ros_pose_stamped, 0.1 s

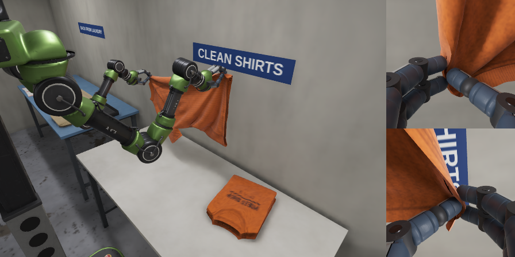R 728 -315 709, 100 -1 -1, 1 0 100, 0, tips 0 2 142, 12 14 145, -12 15 145. L 733 292 570, 99 -1 -17, -17 0 -99, 0, tips 0 5 144, 12 -12 147, -12 -10 147. Base. Camera -79 -955 1017, 61 62 -50, 71 -70 -1
right_pose: {position: {x: 0.7281, y: -0.3151, z: 0.7094}, orientation: {x: 0.506, y: 0.497, z: 0.496, w: 0.501}}
right_gripper: {position: 0.0000}
right_thumb: {thumb_x: 0.0000, thumb_y: 0.0023, thumb_z: 0.1416}
right_index: {index_x: 0.0115, index_y: 0.0139, index_z: 0.1452}
right_middle: {middle_x: -0.0115, middle_y: 0.0154, middle_z: 0.1450}
left_pose: {position: {x: 0.7335, y: 0.2921, z: 0.5698}, orientation: {x: -0.539, y: 0.542, z: -0.458, w: 0.453}}
left_gripper: {position: 0.0000}
left_thumb: {thumb_x: 0.0000, thumb_y: 0.0048, thumb_z: 0.1436}
left_index: {index_x: 0.0115, index_y: -0.0122, index_z: 0.1472}
left_middle: {middle_x: -0.0115, middle_y: -0.0095, middle_z: 0.1470}
base: {forward: 0.0000, left: 0.0000, turn_left: 0.000}

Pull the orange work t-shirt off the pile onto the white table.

right_pose: {position: {x: 0.7286, y: -0.3162, z: 0.7092}, orientation: {x: 0.506, y: 0.496, z: 0.497, w: 0.501}}
right_thumb: {thumb_x: 0.0000, thumb_y: 0.0203, thumb_z: 0.1295}
right_index: {index_x: 0.0115, index_y: -0.0030, index_z: 0.1381}
right_middle: {middle_x: -0.0115, middle_y: 0.0001, middle_z: 0.1387}
left_pose: {position: {x: 0.7339, y: 0.2915, z: 0.5697}, orientation: {x: -0.538, y: 0.543, z: -0.457, w: 0.455}}
left_thumb: {thumb_x: 0.0000, thumb_y: -0.0193, thumb_z: 0.1288}
left_index: {index_x: 0.0115, index_y: 0.0107, index_z: 0.1362}
left_middle: {middle_x: -0.0115, middle_y: 0.0127, middle_z: 0.1356}
base: {forward: -0.0027, left: 0.0345, turn_left: -0.010}
